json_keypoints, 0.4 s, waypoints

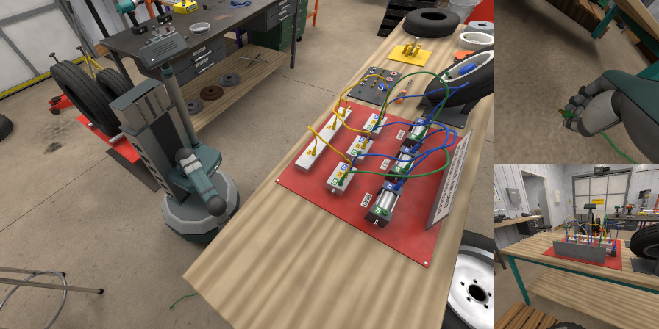R 459 -156 76, 9 6 -99, 86 -51 4, 8, tips 15 34 124, 24 54 126, 7 58 125. Base. Camera 833 -446 1570, -39 49 -78, 84 53 -8
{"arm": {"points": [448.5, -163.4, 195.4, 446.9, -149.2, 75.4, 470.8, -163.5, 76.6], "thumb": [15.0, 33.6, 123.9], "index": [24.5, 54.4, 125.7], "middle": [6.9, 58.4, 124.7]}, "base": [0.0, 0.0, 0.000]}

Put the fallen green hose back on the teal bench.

{"arm": {"points": [405.4, -228.7, 257.5, 440.9, -203.3, 145.2, 452.1, -219.8, 146.8], "thumb": [16.3, 47.7, 119.2], "index": [22.4, 46.7, 122.6], "middle": [6.3, 52.4, 121.8]}, "base": [-0.1, 0.0, 0.000]}
